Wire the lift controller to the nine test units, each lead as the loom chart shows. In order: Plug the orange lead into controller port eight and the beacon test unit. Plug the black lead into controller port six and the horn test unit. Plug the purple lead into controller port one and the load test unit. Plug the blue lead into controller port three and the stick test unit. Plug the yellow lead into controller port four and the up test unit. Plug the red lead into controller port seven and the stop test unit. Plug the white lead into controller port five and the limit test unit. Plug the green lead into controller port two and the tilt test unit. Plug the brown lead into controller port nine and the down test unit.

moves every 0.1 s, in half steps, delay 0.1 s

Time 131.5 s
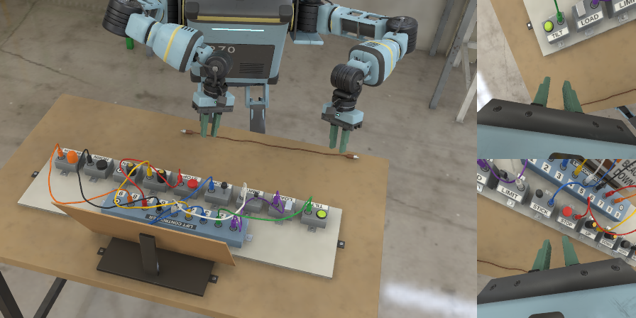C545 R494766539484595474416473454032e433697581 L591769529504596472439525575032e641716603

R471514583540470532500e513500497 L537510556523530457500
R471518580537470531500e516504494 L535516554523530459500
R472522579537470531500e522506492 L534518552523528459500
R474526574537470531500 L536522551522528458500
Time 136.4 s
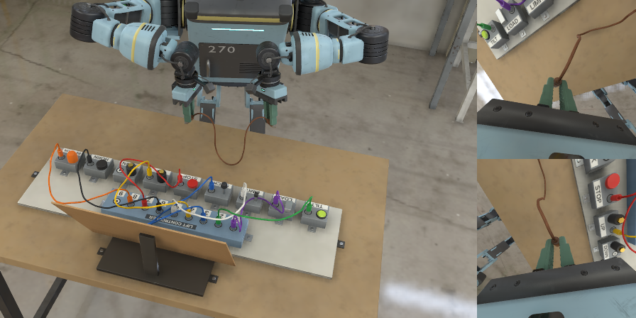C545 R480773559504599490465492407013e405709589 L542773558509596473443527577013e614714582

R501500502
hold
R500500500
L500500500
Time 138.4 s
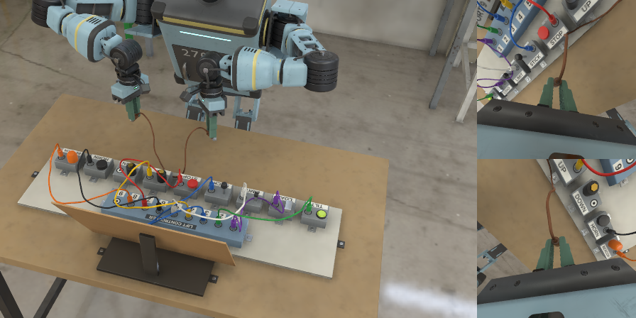C545 R437773559502599489442492419013e372709608 L496773542502596472465527590013e572714547

hold
R496504485496502495500 L471504485498496507500
R488508471494502490500 L439506468496492514500
R479508457489504481500 L411500463495486522500
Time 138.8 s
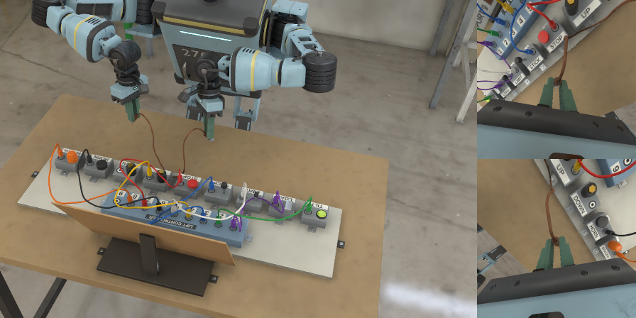C545 R436773556505599487441493420013e370711609 L490773539498596471461526588013e568716546

R476502450484506475500 L394490464492480531500
R472496448480508470500 L386484468490478537500e441508495
R470494446478508468500 L385480472488476542500e441506498
R473498447477508467500 L385482466489474543500e443516498
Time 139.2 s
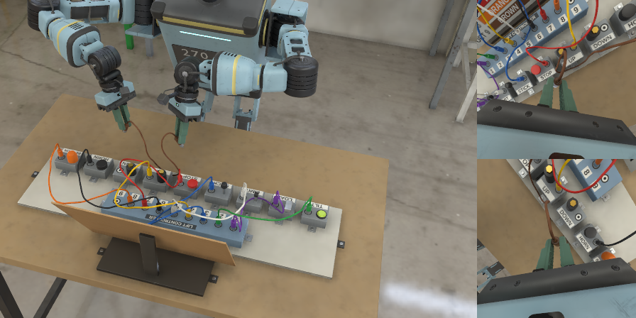C545 R430773545525593473436495423013e363718616 L467770532480591464442519579013e555718544

R476506447477508467500 L387492460489474543500e439526499
R482510447478508471500 L394504446488478539500e443532501
R487520454482508476500 L402522437492482533500e440540504
R496530461487506482500 L417538426494486526500e441546505
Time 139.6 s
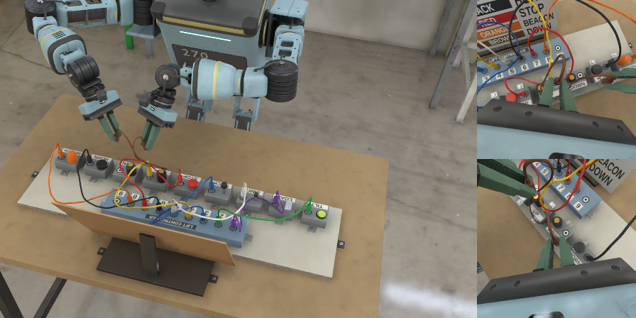C545 R426775534542581459431499428013e359726621 L444771522463581454426505567013e541724545

R501536467492502488500 L431548419494490518500e444548508
R506542474496500493500 L444558416e445550513
R509540479 L457558418e443546517
R510536487 L469552432e453538519
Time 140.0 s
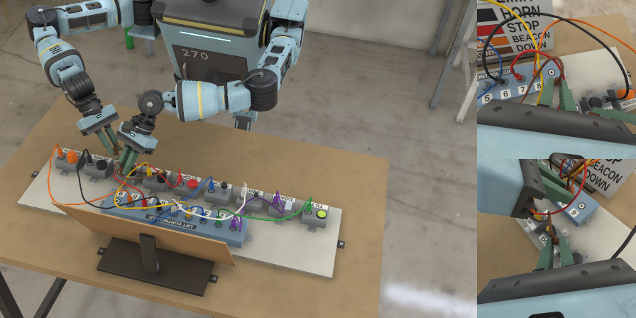C545 R427784528547576455430500428013e361732618 L431783504460577451423500563013e529734547

R508528491 L479540447
R505516496 L488524468
R502508499 L496510485
L499502496498500501500
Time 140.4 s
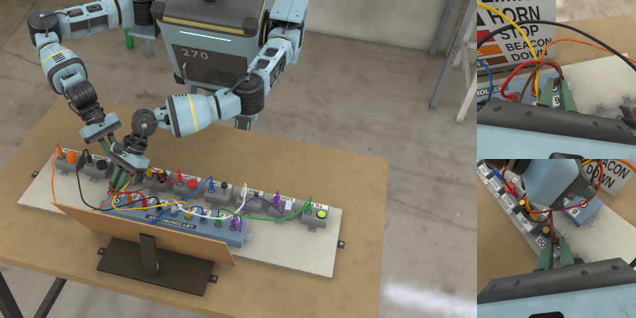C545 R428788527546576455430500428013e362733616 L428789497459577451423500563013e523739550

R500500500
hold
hold
hold
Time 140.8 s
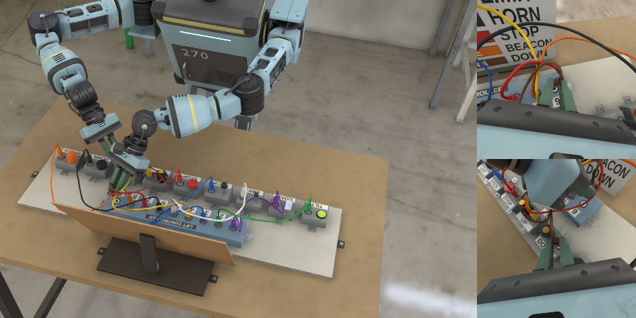C545 R428788527546576455430500428013e362733616 L428789497459576450423500563013e523739550

hold
hold
R499510498 L502510506503500500500
R499518498497502500500 L503518510
R500520500 L504520507503500500500
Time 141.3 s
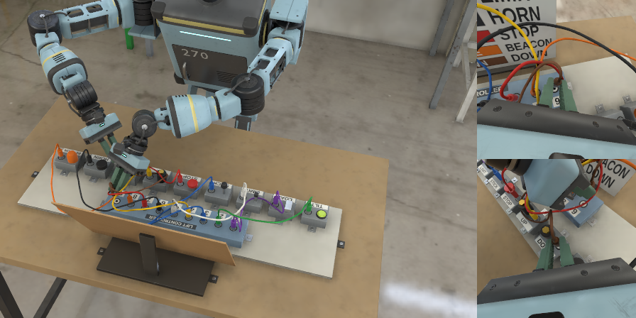C545 R428789527546576455430500428013e362734616 L428790498459577451423499563013e524740550

R500514500 L501514502
R500512500 L500514500
R500514500 L498514501
R498516501 L500516503
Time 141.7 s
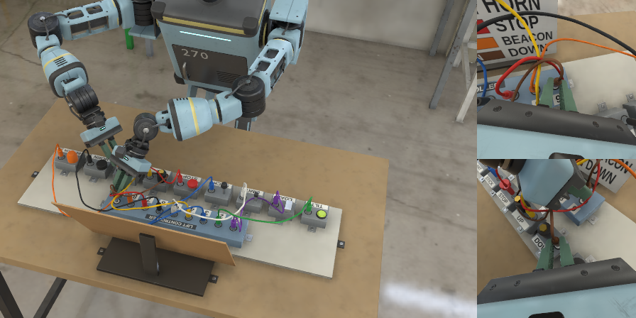C545 R428792527546576454430500429013e362736616 L429793498459577452423498563013e524742550

R498522501 L501522502
R498526501e502504496 L501528502
R498532501 L501532502
R498532501 L501532502
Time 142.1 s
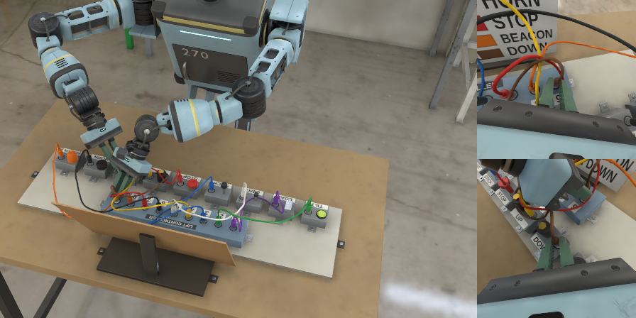C545 R428794527547575452430499429013e361736616 L429795498458576450423499563013e524743550

R498522501 L501522502
R500510500 L500512500
R500500500 L500500500
R500496500 L500498500
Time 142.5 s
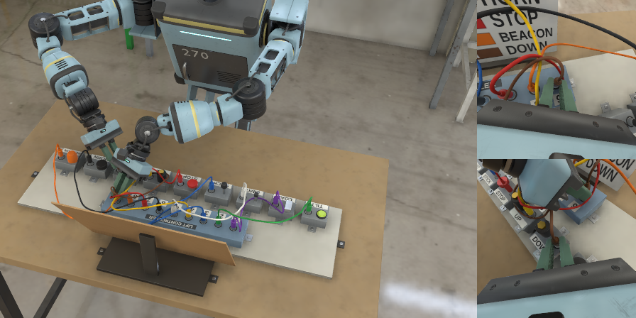C545 R428794527547575453430499429013e361736616 L429795498458576451423498563013e524743550

hold
L500498500
hold
R500496500
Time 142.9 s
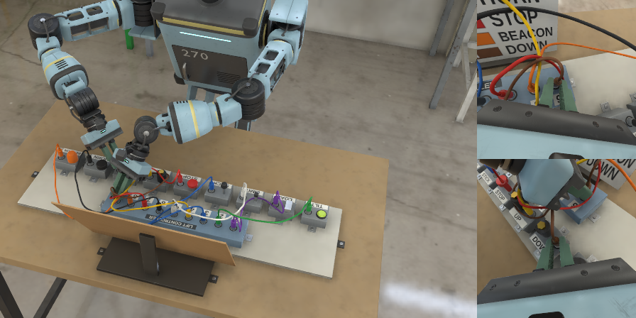C545 R428794527546576454430500429013e362736616 L429795498459577452423498563013e524743550

hold
R500496500500500500510 L500498500500500500510
hold
hold
hold
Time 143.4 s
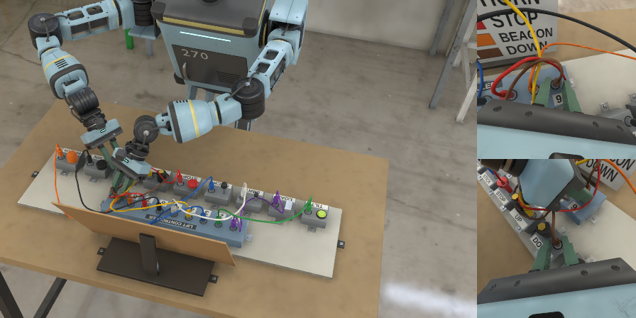C545 R428793527546576454430499429023e362736616 L429795498459577452423498563023e524743550

R495496504 L506490513e513484494
R492480509 L517468538
R487462516 L530446563
R483452523 L544436580
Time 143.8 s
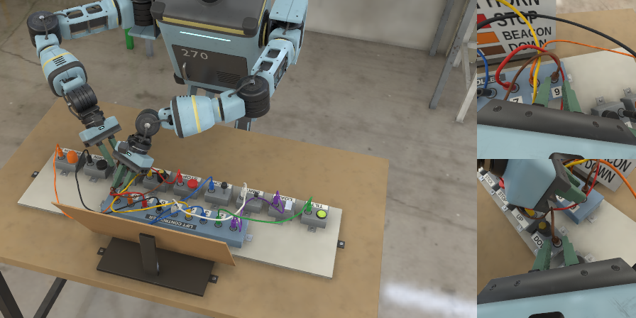C545 R426789528546576454430499429023e360734619 L432789506459577452423499563023e530738547

R479446525 L557430583e573450480
R479446528 L566430581e569448486
R479450531501504502500 L575434576502498499500e573452490
R476450534503510500500 L586436571504496499500e574456495
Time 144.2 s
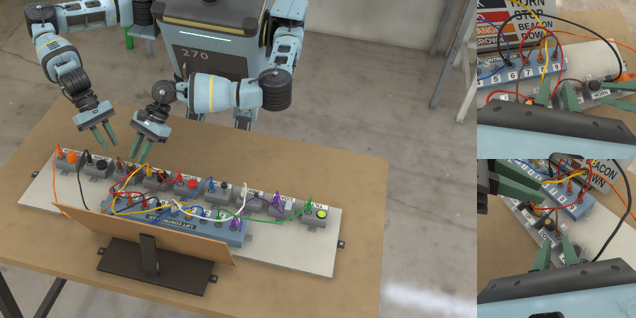C545 R421778535545576453429499430023e357730626 L446774523459577451423499563023e546727544

R477454538506516500500 L596444563507494496500e582460498
R477456541507520502500 L603448554506494495500e585462504
R477460541508522504537 L610456546506492495537e592466509
R477464541508524504500 L616464538509492495500
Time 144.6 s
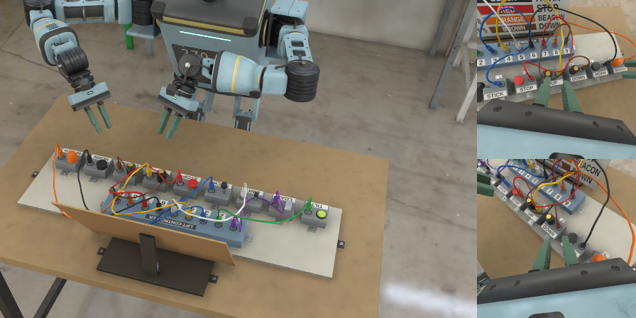C545 R416768543537579451420501441027e354726636 L468762535463580452420498560029e564719544

R478470542508526504500 L621472528509492495500
R478474545510530505500 L625476520508490494500
R481478545511532504500 L627484513509490492500e613494538
R479482544511534504500 L629490506510490494500e615500549
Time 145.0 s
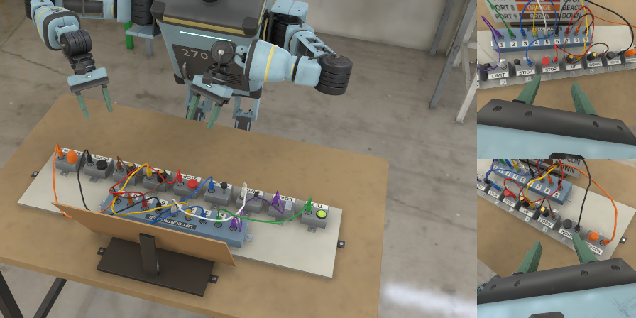C545 R412762553525583449409502460060e353724643 L494757539469583454416498554060e587717550

R479488544511536504500 L631500499510490494500e616510559
R482494544512536505500 L628508493509488492500
R482500544512536505500 L626514488509488492500
R484506540514538504500e501488504 L622522483510488494500
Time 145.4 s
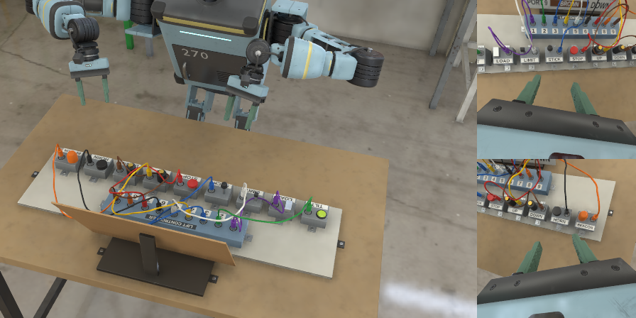C545 R407761562509587452401502486060e352722647 L521758538477587458412499547060e611721564

R486514536512536505500e502488499 L606528483510490494500
R492522528510528505500 L579534485508492494500
R493524516507518502500 L549530490505494496500
R495518507 L522520495503496497500
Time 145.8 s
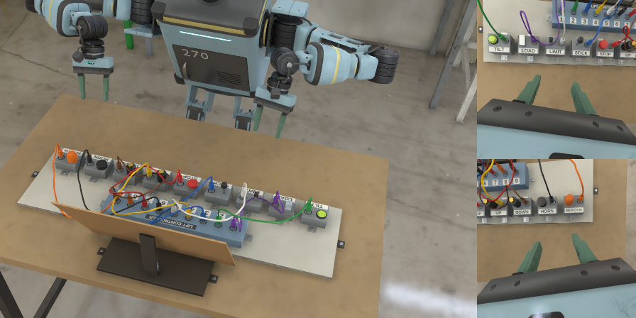C545 R405765568497590457400500507060e352721646 L539765535482590461409500542060e623727576

R498508501 L506508498
R500502500500500500500
hold
hold
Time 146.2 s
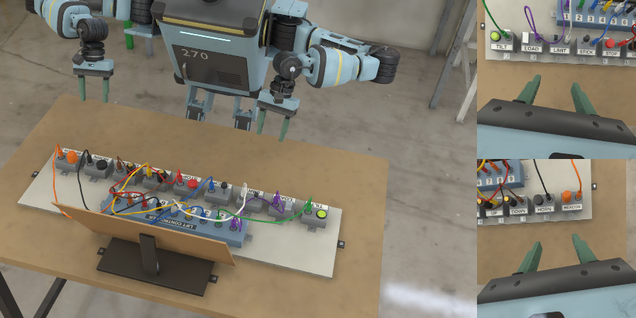C545 R405766569496591458400500508060e352721646 L540766534483591462409500541060e623727576

hold
hold
hold
hold
